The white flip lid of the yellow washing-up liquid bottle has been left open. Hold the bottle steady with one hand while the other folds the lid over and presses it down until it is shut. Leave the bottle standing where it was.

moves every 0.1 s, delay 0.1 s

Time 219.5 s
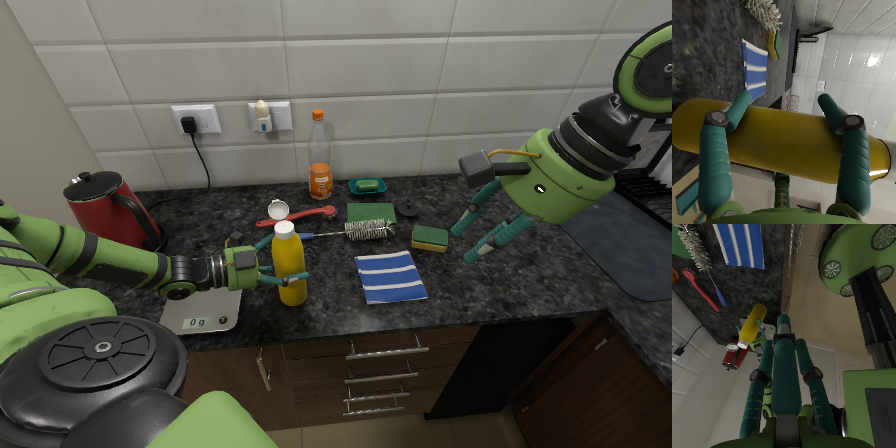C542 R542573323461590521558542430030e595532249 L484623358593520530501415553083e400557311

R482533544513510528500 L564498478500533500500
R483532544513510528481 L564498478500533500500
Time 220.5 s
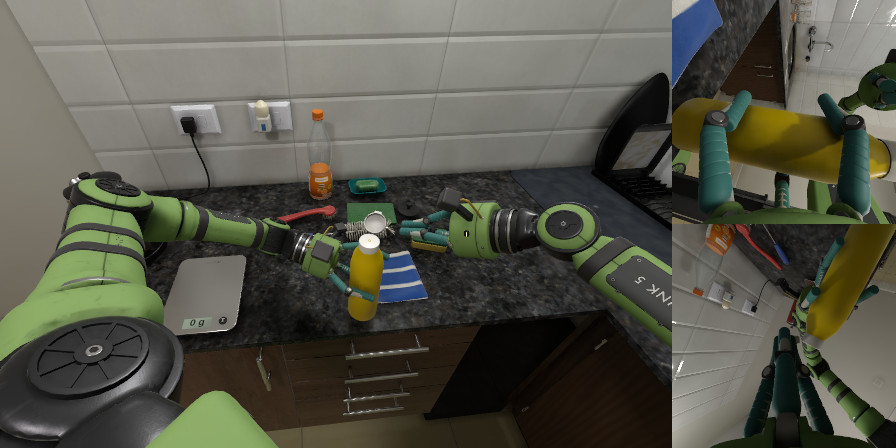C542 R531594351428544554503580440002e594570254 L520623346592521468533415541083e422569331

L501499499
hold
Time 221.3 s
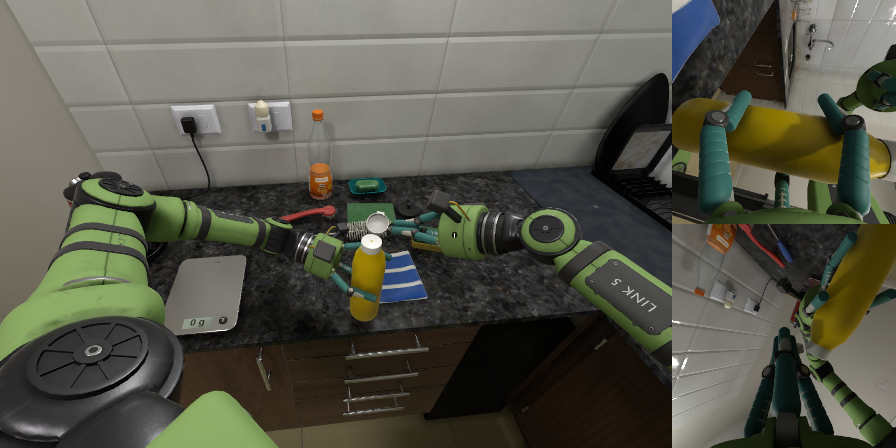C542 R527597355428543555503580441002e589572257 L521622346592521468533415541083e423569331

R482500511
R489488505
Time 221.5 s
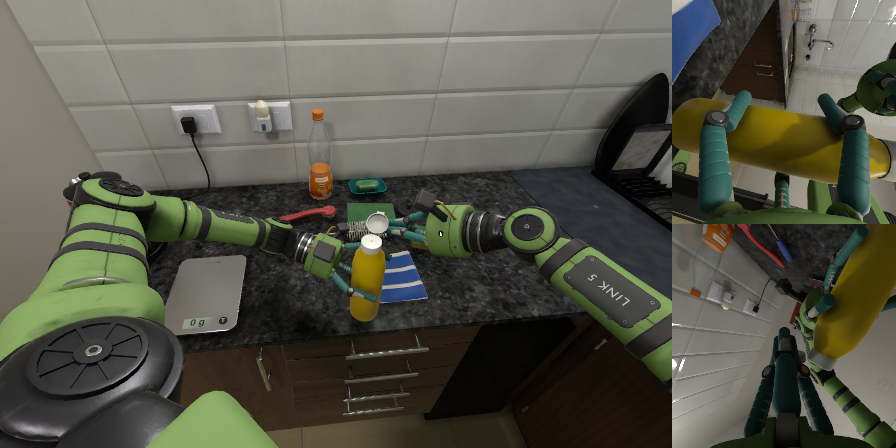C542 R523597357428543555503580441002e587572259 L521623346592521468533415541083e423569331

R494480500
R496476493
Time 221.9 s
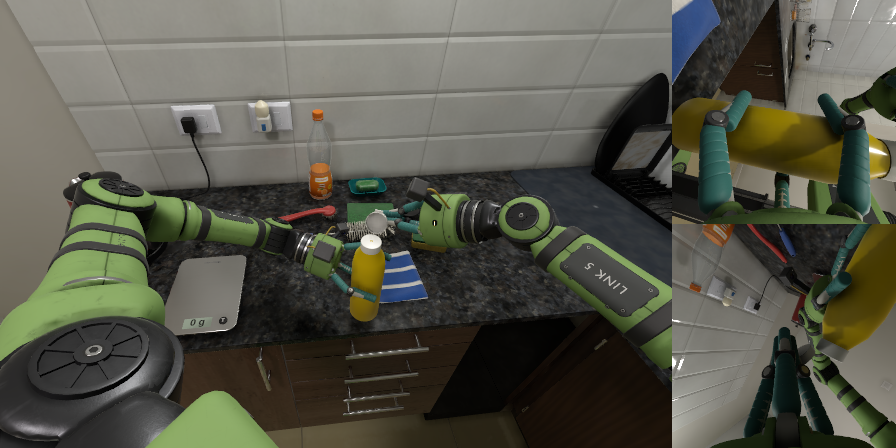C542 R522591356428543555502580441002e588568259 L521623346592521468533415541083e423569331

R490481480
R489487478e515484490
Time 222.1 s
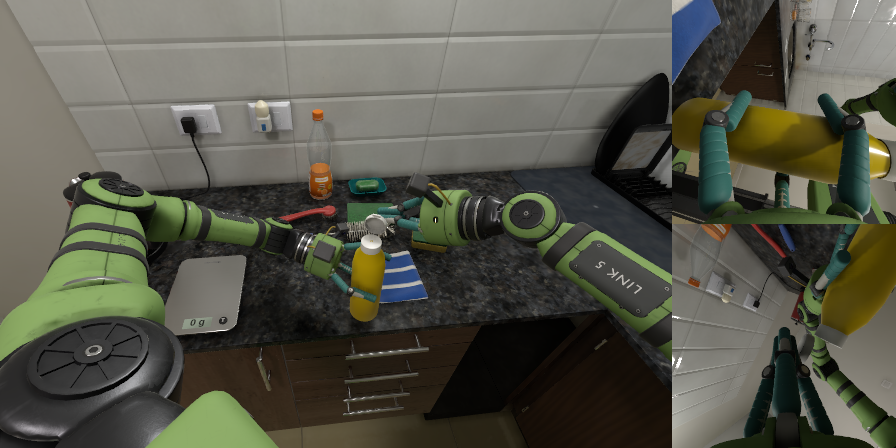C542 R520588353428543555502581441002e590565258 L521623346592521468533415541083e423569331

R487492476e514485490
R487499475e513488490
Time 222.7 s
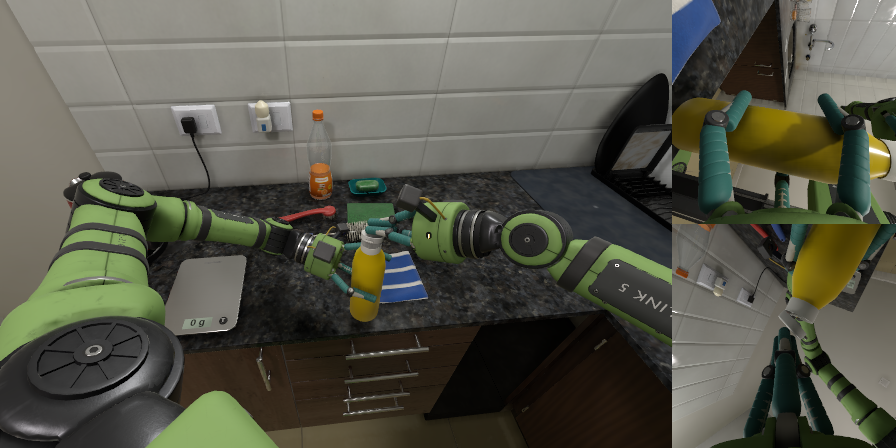C542 R515588344428543555502581441002e595560254 L521622346592521468533415541083e423569331

R498507498e500502500
R500506499e500502500
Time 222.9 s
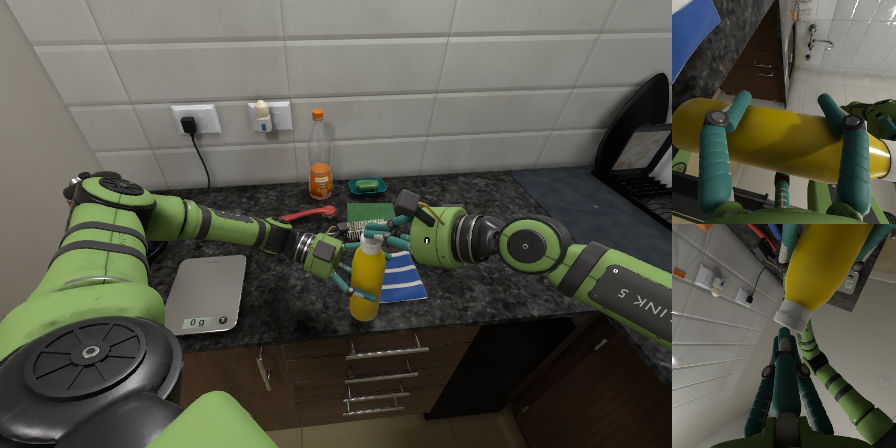C542 R515588343428542555502581441002e595560254 L521623346592521468534415541083e423569331

hold
hold
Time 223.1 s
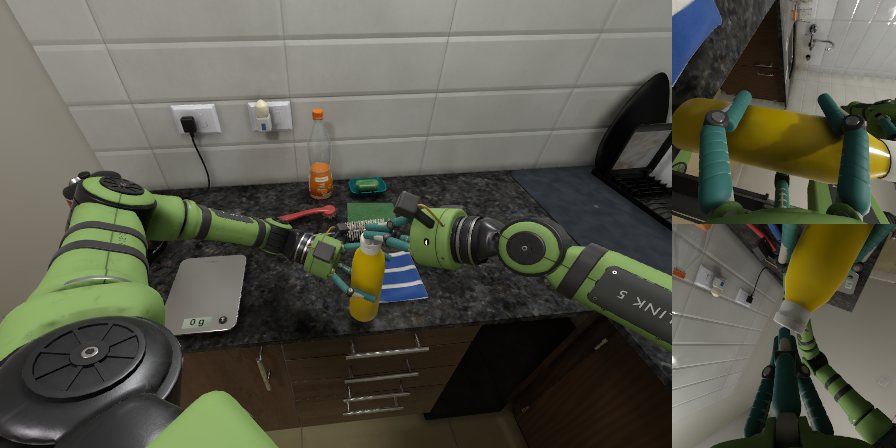C542 R515588343428542555502581441002e595560254 L521623346592521468533415541083e423569331

hold
R501500499
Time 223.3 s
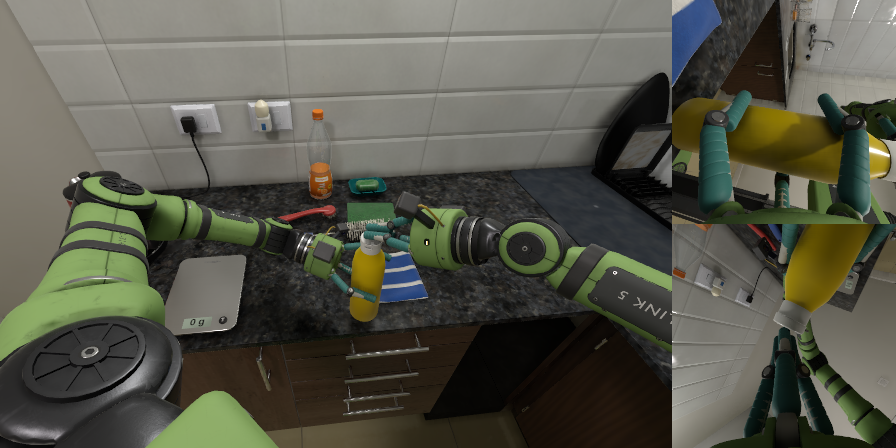C542 R515588343428542555502581441002e595560254 L521623346592521468533415541083e423569331

R502496498 L498498501
R505489496 L492498503499496500500
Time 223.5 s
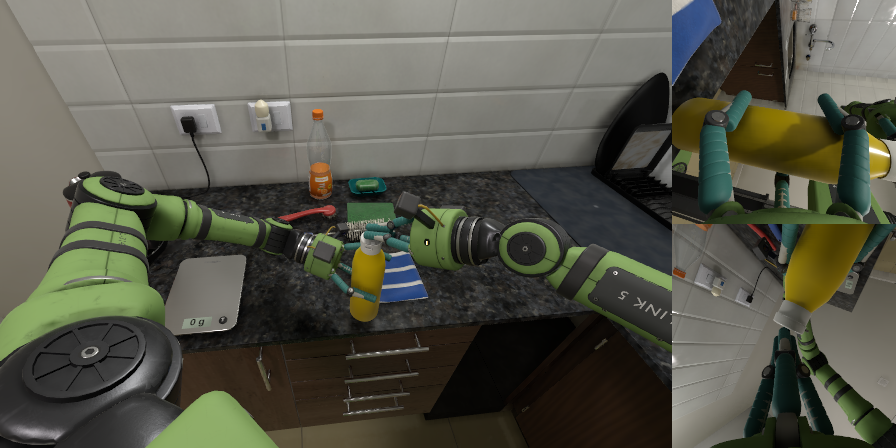C542 R515588343428542555502581441002e596560254 L521622346592521467533415541083e423569331

R510480492 L483499506499491500500
R517471487 L469501510499484500500
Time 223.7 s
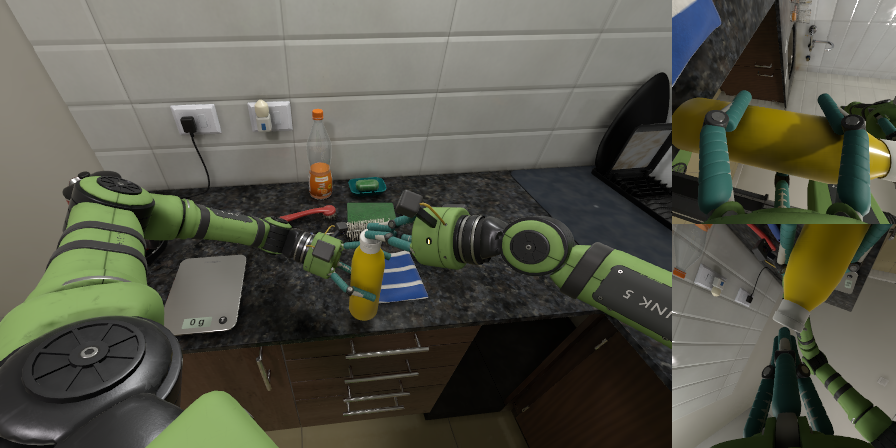C542 R516586342428543555502581441002e596558253 L519622347593520470532415542083e421568330

R523466481 L456501513500478500500
R528466478 L444501517500472501500
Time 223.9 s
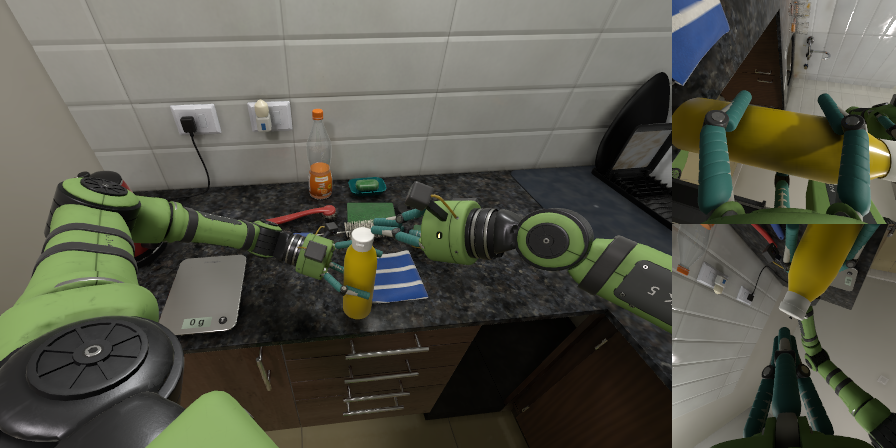C542 R519581340428543555502580441002e599556250 L513622349596520480527415545083e416566326

R528468477 L437501520500469501500
R523475481 L434501521500467501500
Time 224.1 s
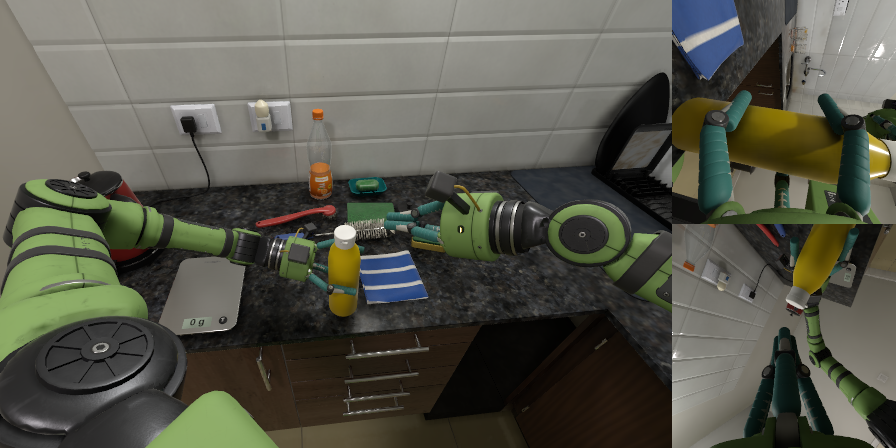C542 R524576336428543555502581441002e603553246 L504622352598521496520415549083e409563321

R517482487 L432502522500466500500
R510491493 L431502522500466500500
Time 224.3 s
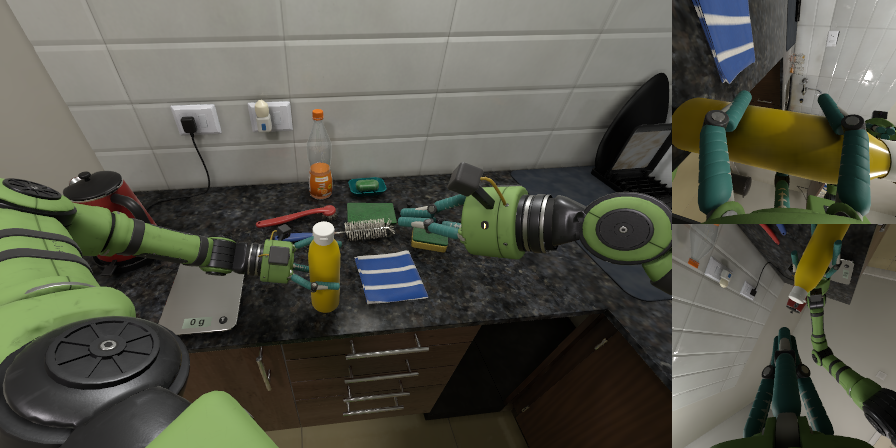C542 R527573334428543555502581441002e605552243 L494622355597521514511415552083e403559316

L431502522500466500500
L435504521500468500500e481485473
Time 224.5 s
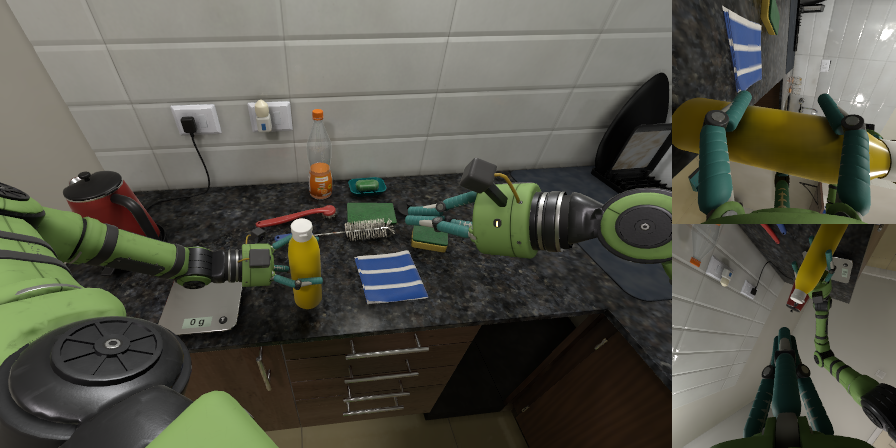C542 R528571333428543555502581441002e606552242 L483623358593521531501415553083e400555311

L441507519500472500500e486492479
L453512515500479500500
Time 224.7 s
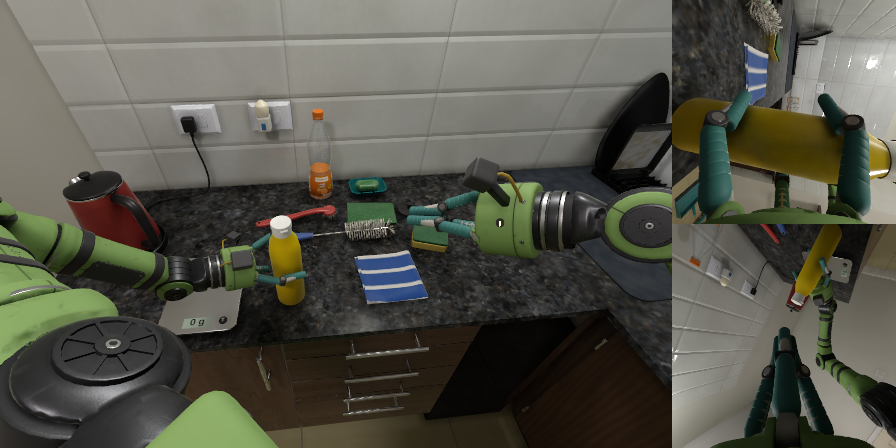C542 R528571333428543555503580441002e606552242 L473623362586521546492415552083e397553307

L464516511500486500500
L477518507500492500500
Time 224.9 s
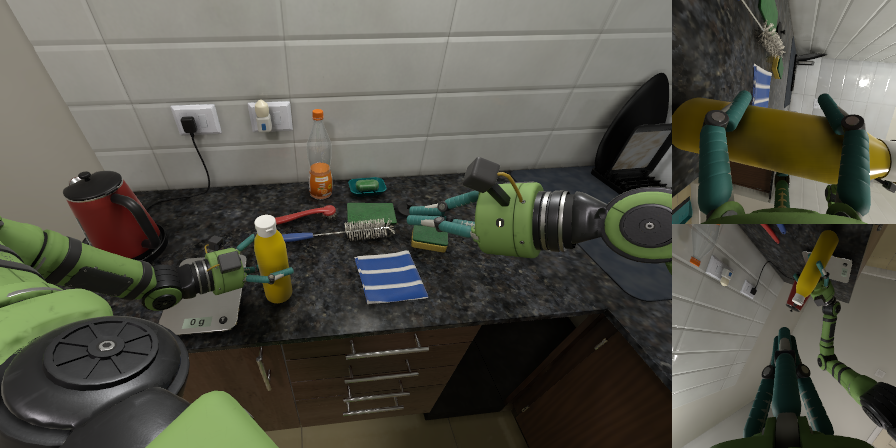C542 R528571333428543555502581441002e606552242 L466626364582520554487415551083e396554306

L488516504
L494512502
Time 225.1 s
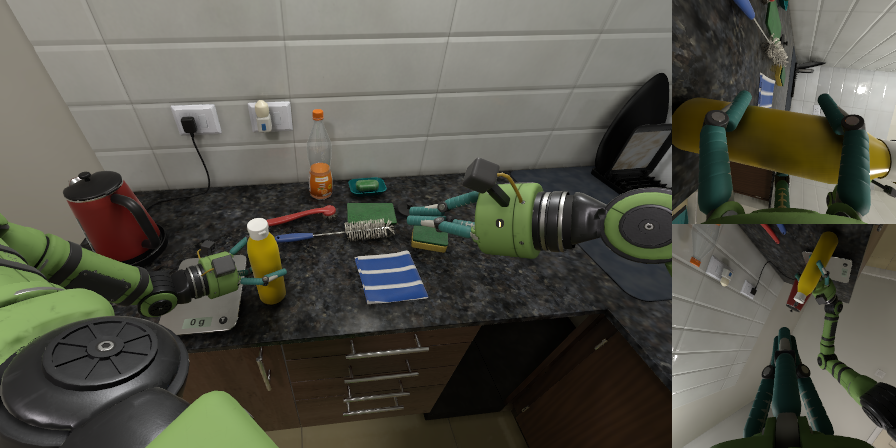C542 R528572333428543555502580441002e606552242 L464629364580520557486415551083e397555307

L498507500
hold
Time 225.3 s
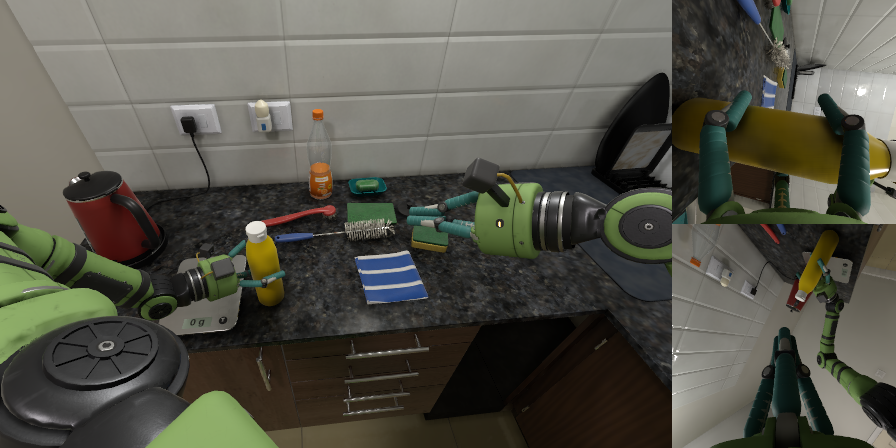C542 R528572333428543555502580441002e606552242 L463630365580520557485415551083e398556308

hold
hold
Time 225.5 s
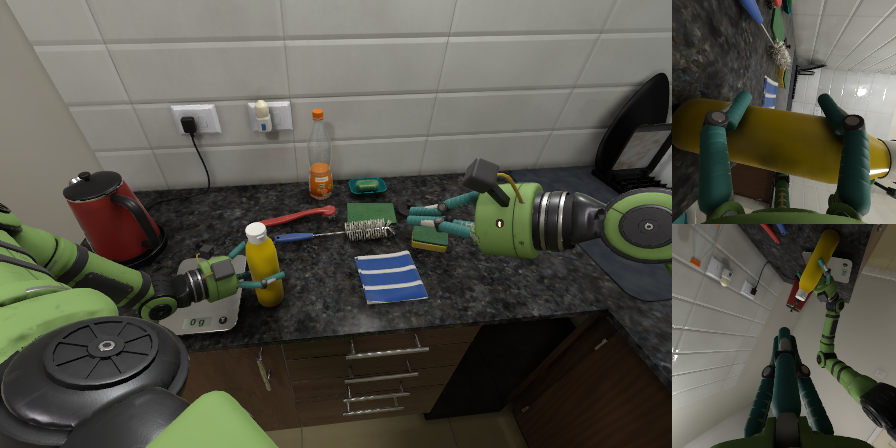C542 R528572333428543555502581441002e606552242 L463630365580520557485415551083e398556309

L500501500500500500519
hold
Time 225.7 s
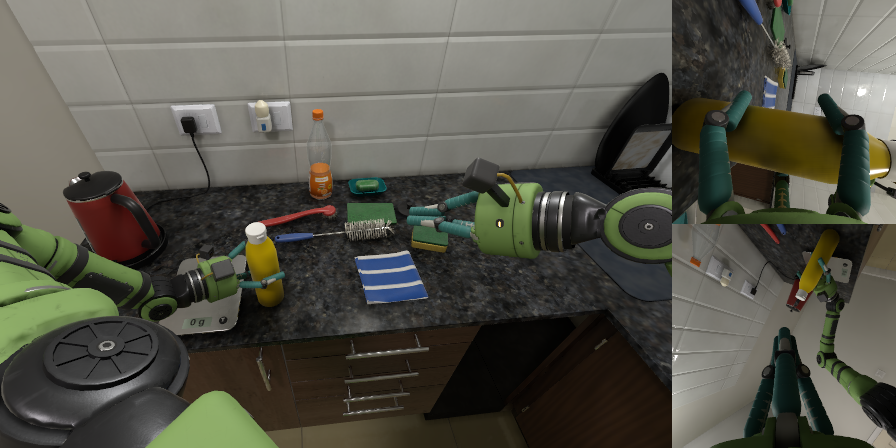C542 R528572333428543555502581441002e606552242 L463630365580520557485415551083e398556309

hold
hold
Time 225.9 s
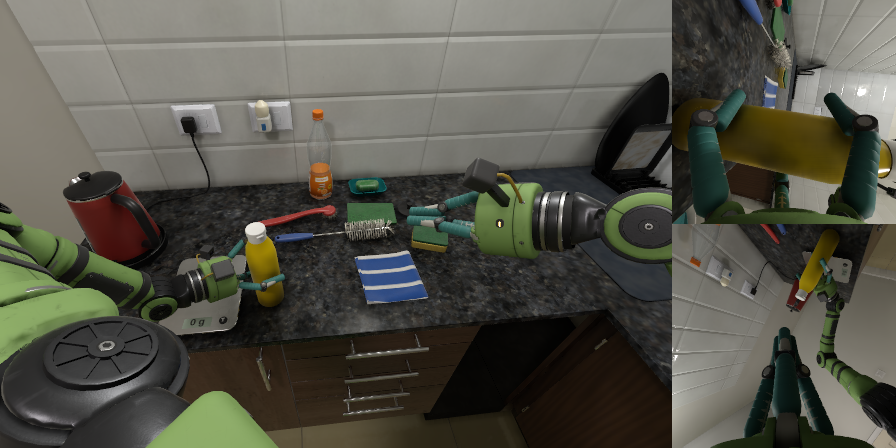C542 R528572333428543555502581441002e606552242 L463631365580520557485415551102e398556309

R500500500500500500540
R500500500500500500540 L495499497
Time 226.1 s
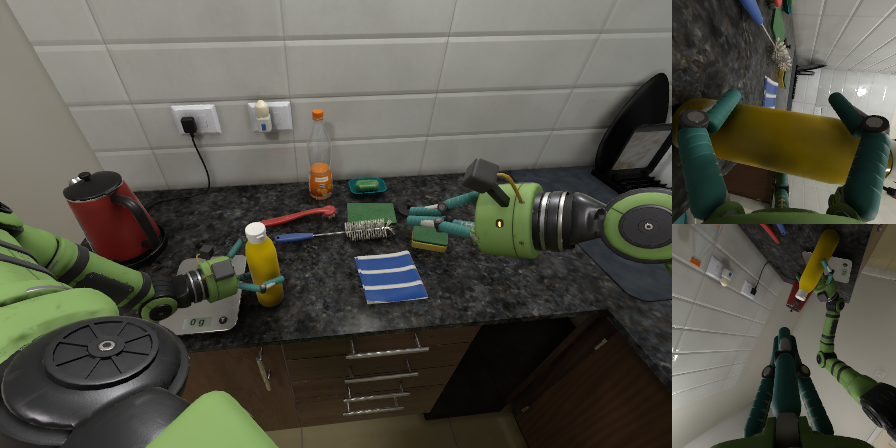C542 R528572333428543555502581441002e606552242 L463631365580520557485415551102e398556309

R500500500500500500540 L489497493
R500500500500500500540 L476494485
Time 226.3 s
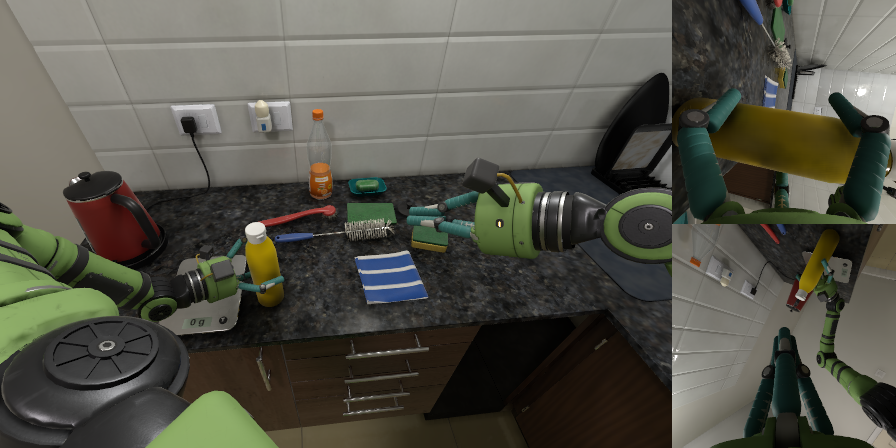C542 R528572333428543555502580441006e606552242 L462630364580520557485415551102e398556308

R500500500500500500540 L464490476
R500500500500500500540 L455488469
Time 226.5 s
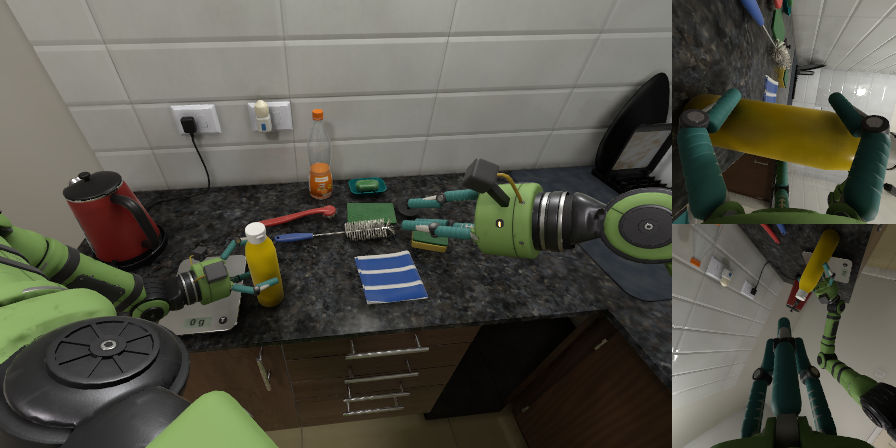C542 R528572333428543555502580441046e606552242 L457629361580520557485415551102e396553306

R499499499500500500540 L453487466
R499499499500500500540 L460489470
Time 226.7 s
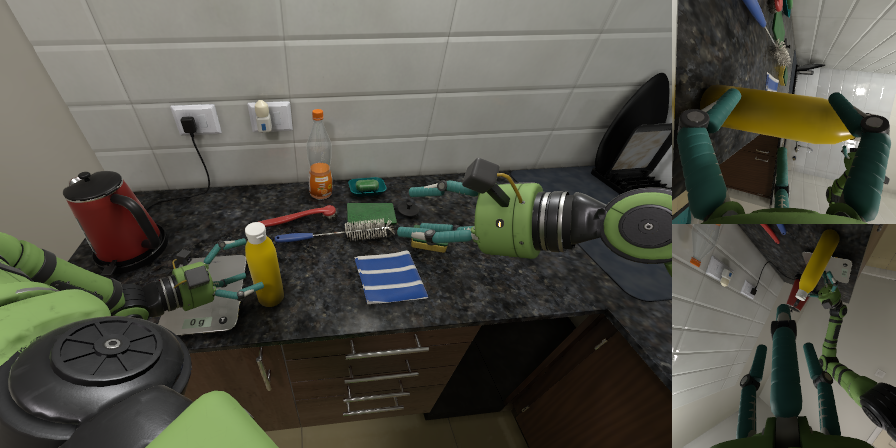C542 R528572333428543555502580441081e606552242 L450627356579521557485415551102e394550302

R500500500500500500522 L470492478
L483495488
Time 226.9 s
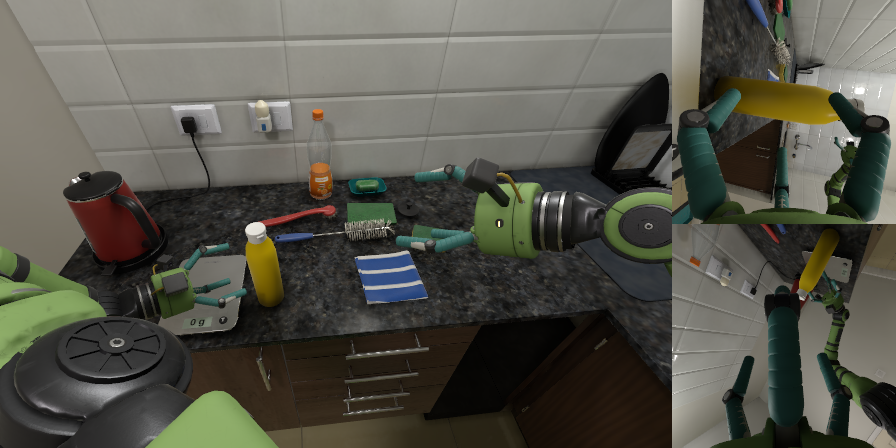C542 R528571333428543555502581441102e606552242 L444626352580520557485415551102e393547299

L491498494
L498499498500500500500
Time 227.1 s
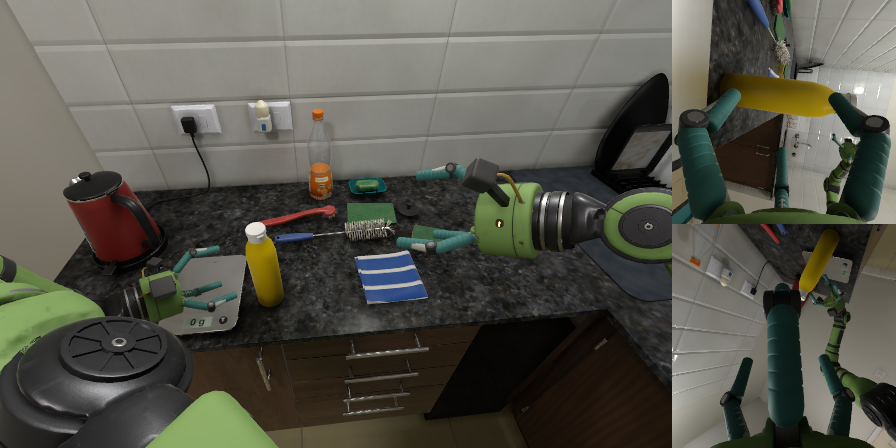C542 R528572333428543555502581441102e606552242 L442625350580520557485415551102e393546298

hold
L500500500
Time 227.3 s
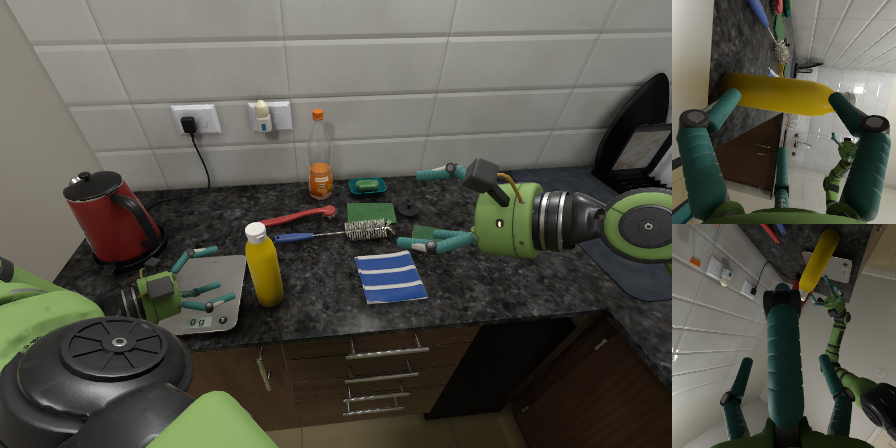C542 R528572333428543555502580441102e606552242 L442625350580521557485415551102e393546298

hold
hold
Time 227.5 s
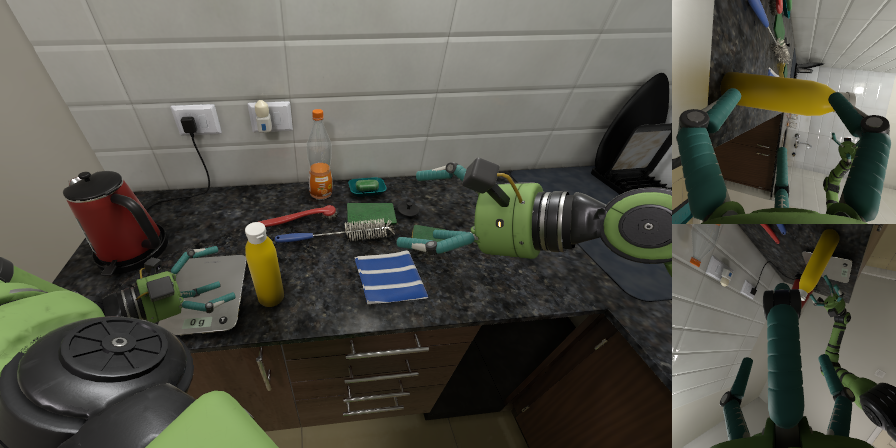C542 R528572333428543555502581441102e606552242 L442625350579521557486415551102e393546298

hold
hold
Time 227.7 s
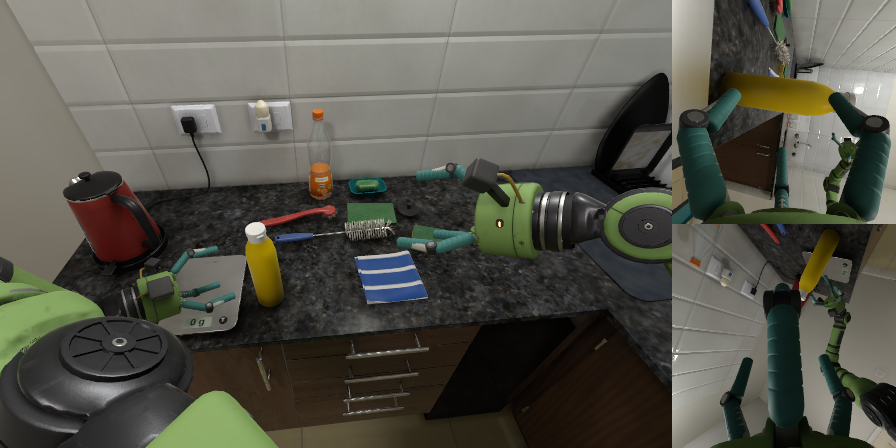C542 R528572333428543555502580441102e606552242 L442625350579521557486415551102e393546298

hold
hold
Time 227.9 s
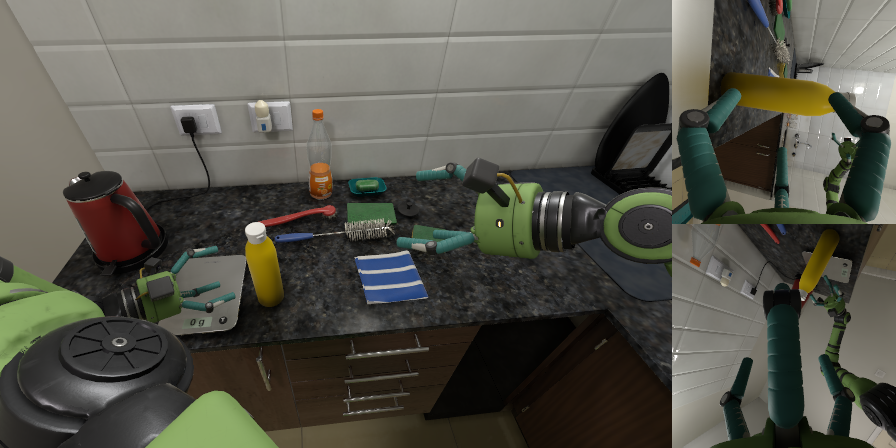C542 R528572333428543555502580441102e606552242 L442625350579521557486415551102e393546298

done
